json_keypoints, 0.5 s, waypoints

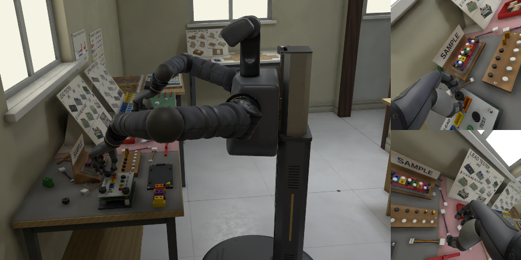R 486 -76 163, 0 0 -100, 97 -25 0, 29, tips 15 16 124, 15 78 125, 6 43 74, -10 40 66, -22 39 60. L 536 226 71, 0 0 -100, -95 31 0, 26, tips 16 -26 124, 24 -67 125, 7 -68 126, -10 -42 56, -22 -41 51. Base. Camera 10 1351 659, 17 -92 -35, -99 -17 -4
{"right": {"points": [486.6, -76.2, 282.9, 462.5, -70.1, 162.9, 510.2, -82.6, 162.8], "thumb": [14.9, 16.1, 124.0], "index": [15.3, 77.5, 125.5], "middle": [6.0, 43.4, 74.0], "ring": [-9.5, 40.5, 65.6], "little": [-21.6, 39.1, 59.6]}, "left": {"points": [535.7, 226.5, 190.7, 513.5, 233.6, 70.7, 557.6, 219.3, 70.7], "thumb": [16.2, -26.0, 124.2], "index": [23.6, -67.1, 125.5], "middle": [6.7, -67.8, 125.5], "ring": [-9.7, -41.9, 56.4], "little": [-21.9, -41.4, 50.7]}, "base": [0.0, 0.0, 0.000]}

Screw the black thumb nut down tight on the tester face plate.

{"right": {"points": [487.2, -77.1, 283.0, 463.1, -71.0, 163.0, 510.9, -83.5, 163.0], "thumb": [14.9, 16.0, 124.0], "index": [15.8, 77.7, 124.9], "middle": [5.9, 43.6, 72.9], "ring": [-9.6, 40.6, 65.5], "little": [-21.4, 39.1, 59.7]}, "left": {"points": [536.0, 224.7, 190.7, 513.2, 231.9, 70.7, 558.6, 217.1, 70.7], "thumb": [15.2, -25.0, 124.2], "index": [23.6, -68.1, 125.5], "middle": [6.7, -67.7, 125.5], "ring": [-9.7, -40.5, 62.8], "little": [-20.8, -38.8, 59.5]}, "base": [0.0, -0.1, 0.000]}
